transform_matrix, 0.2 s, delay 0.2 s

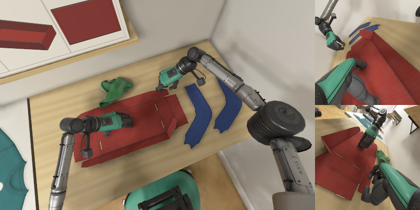R 593 -222 47, 0 7 -100, 9 99 7, 10, tips 17 29 104, 18 64 104, 6 44 72, -10 40 63, -22 39 57. L 505 49 15, 2 -3 -100, 1 100 -3, 96, tips 16 11 122, 21 -106 124, 4 -107 125, -13 -107 122, -28 -104 102. Base. Camera 300 -54 676, 35 -14 -93, -38 -93 0
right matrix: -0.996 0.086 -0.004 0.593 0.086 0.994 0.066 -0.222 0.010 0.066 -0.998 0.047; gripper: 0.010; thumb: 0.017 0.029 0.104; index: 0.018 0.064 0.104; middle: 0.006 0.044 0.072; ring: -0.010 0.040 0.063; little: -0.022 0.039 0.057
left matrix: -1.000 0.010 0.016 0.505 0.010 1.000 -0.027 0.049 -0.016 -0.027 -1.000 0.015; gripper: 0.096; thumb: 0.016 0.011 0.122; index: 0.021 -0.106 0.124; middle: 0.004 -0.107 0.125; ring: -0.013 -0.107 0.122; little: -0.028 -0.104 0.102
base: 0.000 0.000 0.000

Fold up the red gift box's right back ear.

right matrix: -0.996 0.089 0.001 0.603 0.089 0.993 0.078 -0.226 0.006 0.078 -0.997 0.024; gripper: 0.022; thumb: 0.017 0.021 0.106; index: 0.017 0.073 0.108; middle: 0.006 0.044 0.075; ring: -0.010 0.041 0.066; little: -0.022 0.039 0.060
left matrix: -1.000 0.008 -0.003 0.503 0.008 1.000 0.003 0.050 0.003 0.003 -1.000 -0.002; gripper: 0.087; thumb: 0.018 0.008 0.123; middle: 0.003 -0.102 0.127
